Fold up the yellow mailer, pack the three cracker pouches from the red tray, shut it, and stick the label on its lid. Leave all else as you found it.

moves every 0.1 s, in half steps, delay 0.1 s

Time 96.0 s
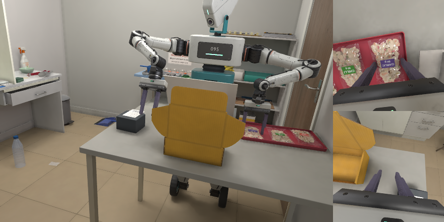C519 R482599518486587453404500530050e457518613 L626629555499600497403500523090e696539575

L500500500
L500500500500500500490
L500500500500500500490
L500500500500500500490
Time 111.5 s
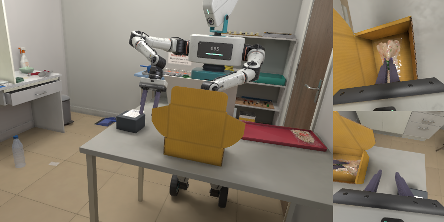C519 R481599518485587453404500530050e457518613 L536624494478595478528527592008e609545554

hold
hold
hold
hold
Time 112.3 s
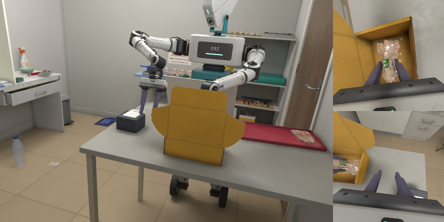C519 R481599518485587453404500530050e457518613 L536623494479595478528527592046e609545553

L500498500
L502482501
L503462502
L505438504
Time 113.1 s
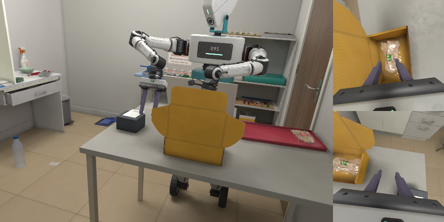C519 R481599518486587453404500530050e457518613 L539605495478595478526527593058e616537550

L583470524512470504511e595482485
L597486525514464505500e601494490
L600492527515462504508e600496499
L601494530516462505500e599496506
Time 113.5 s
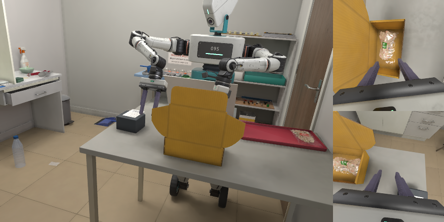C519 R482599518486587453404500530050e457518613 L560598500480596481499519598078e640532546

L601496530516464505506
L602498528515464504500
L602502531512464501506
L609504536511464499500
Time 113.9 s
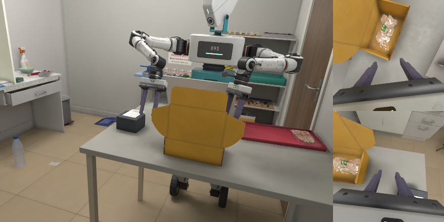C519 R481599518486587453404500530050e457518613 L582597507482597485472509595090e662532550

L615508541510464497500
L618510543508464496500e592496548
L617514545506466495500e591492555
Re501502498 L618516546506466495500e585494561
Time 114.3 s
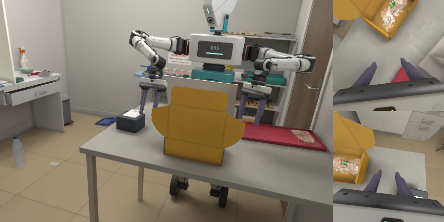C519 R482598518486587453404500530050e457518613 L604598515487598486450506586090e677532558

L618514546506466495500
L617510545504466495500
L618514546505466494500
L617514545505466494500
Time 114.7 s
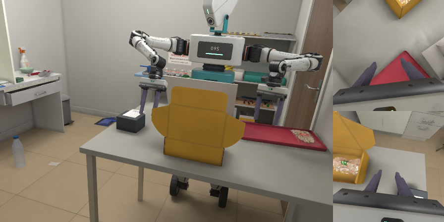C519 R482599518486587453404500530050e457518613 L633601526494599486427505568090e699531578

L617514545505466494500
L616514547506466495500
L616512547505466496500
L617512548504466495500
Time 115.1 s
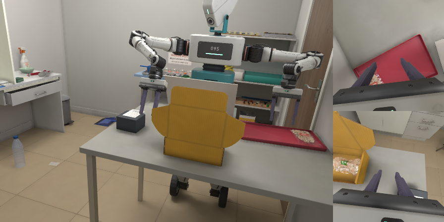C519 R481599518486587453404500530050e457518613 L659604536501599489412506548090e710529598

L617512548505466494500
L616512547505466494500e519492580
L613512544504468495500
L591510535504474495500
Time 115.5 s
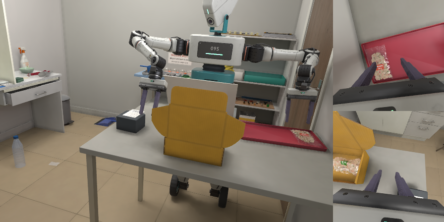C519 R481599518486587453404500530050e457518613 L684607546506600492403508524090e714526617

L565508527504480495500
L533504513
L510500503
L500500500500500500500
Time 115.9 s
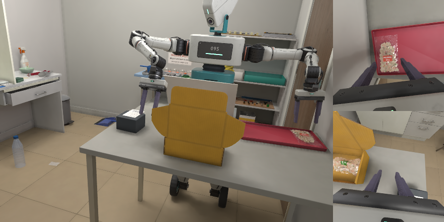C519 R481599518486587453404500530050e457518613 L693608550509599495402509515090e714525622

hold
L500504500
L504522501499500494500
L510544503499500492500
L515568504500500487500
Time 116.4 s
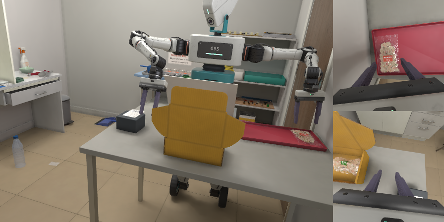C519 R481599518485587453404500530050e457518613 L694611550511599494402512515090e714525620

L518580503498498486460
L509564502497500490460
L503538502498500496460
L500520500499500504500
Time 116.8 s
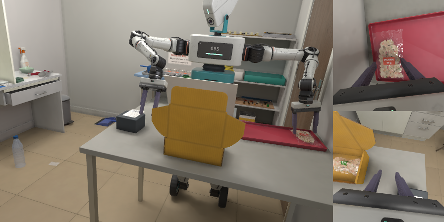C519 R482599518485587453404500530050e457518613 L696626551519598494403520515078e714525614

L500512500501500511460
L502508501503500512490
L500506500501500511490
L500506500501500508490
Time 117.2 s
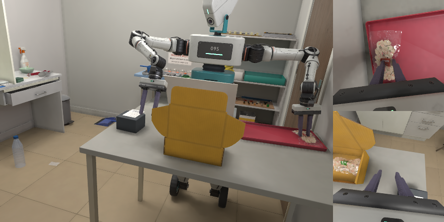C519 R481599518486587453404500530050e457518613 L696628551512599495402512515028e714525615

L500504500
hold
hold
hold
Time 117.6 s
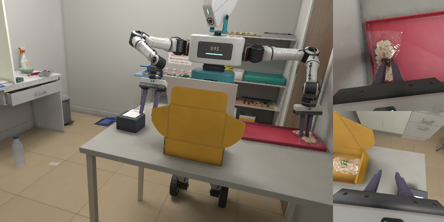C519 R481599518486587453404500530050e457518613 L696628551509599495402510515019e714525615

hold
hold
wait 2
L499480502500500500497e501504511
L499456502500500500496e502502524
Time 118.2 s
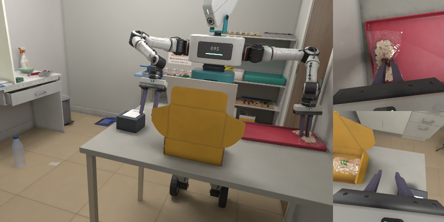C519 R481599518486587453404500530050e457518613 L696628551509599495402510515019e714525615

L500430500500500500508e503500532
L497412498500502500500e501496531
L482406491499506502500e499496517
L463414486499510502497e500502500
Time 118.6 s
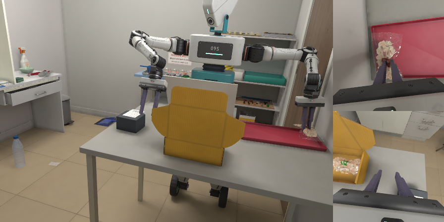C519 R481599518486587453404500530050e457518613 L696612550509599494402510516016e714525623

L428438472499520502500
L396464458498530503500
L381482451499534504497
L377490450498534506500
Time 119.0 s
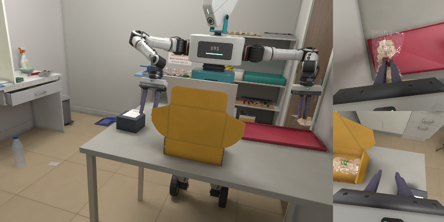C519 R482598518485587453405500530050e457518613 L681600545507599491405509529013e714526615

L377494450495534506500
L377492453496534505497
L377492453496536505500
L378492451495536506500
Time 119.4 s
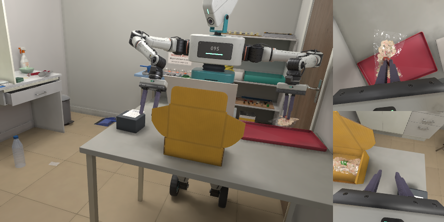C519 R482599518485587453405500530050e457518613 L651598533500599489417506556008e706529588

L378492451495534506500e444502409
L377490453495534506500e435498411
L378490451495534506500e428504419
L380492453495534506500
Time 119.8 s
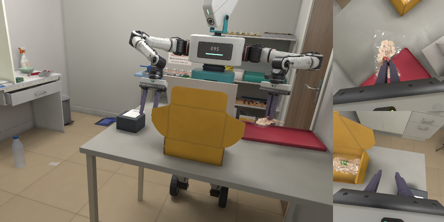C519 R482599518485587453405500530050e457518613 L627597524494599487432505573008e695530573

L379492454495534506500
L377492453494536505500
L377492453494538505500
L379494454493538502500
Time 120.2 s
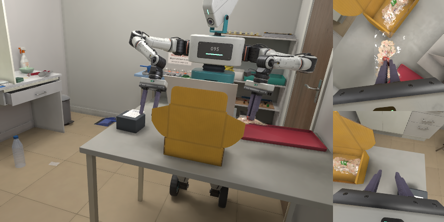C519 R482599518485587453405500530050e457518613 L601595514486598487454505588008e676531557

L386500457490538500500e401498461
L392502460487538500500e408494472
L398506462484540498500
L400508463482542497500
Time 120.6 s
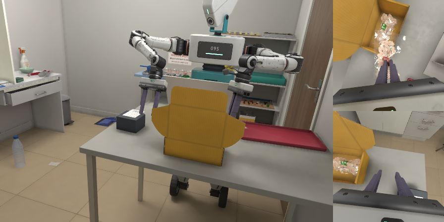C519 R481599518485587453404500530050e457518613 L575595505482597486481510598008e654531548

L401510464482544497500
L404514464482542497500
L415528467484536495500
L431546472487530497500
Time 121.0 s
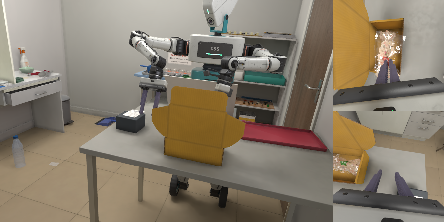C519 R481599518485587453405500530050e457518613 L553597497480596481513522597008e632532547

L462564478491518498500
L488574486
L502572491
L504562495e494526505
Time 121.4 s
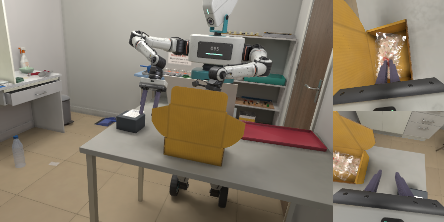C519 R482599518485587453404500530050e457518613 L543611493479595479528527592008e619541549

L501546498
L500528500499500502538
L500514500
L501504498
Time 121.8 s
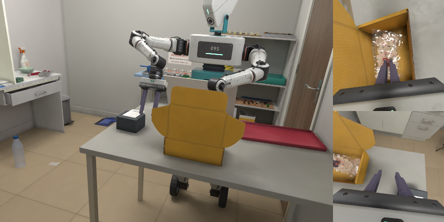C519 R481599518485587453404500530050e457518613 L543620492478595478528528592008e618544550

hold
hold
hold
hold
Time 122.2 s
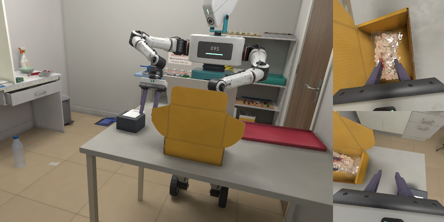C519 R481599518486587453404500530050e457518613 L543620492478595478528528592046e618544550

hold
hold
hold
hold
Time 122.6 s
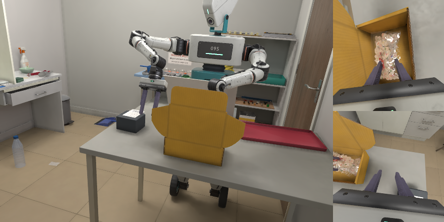C519 R481599518486587453404500530050e457518613 L543620492478595478528528592046e618544550

hold
L500496500
L502480501
L504460501
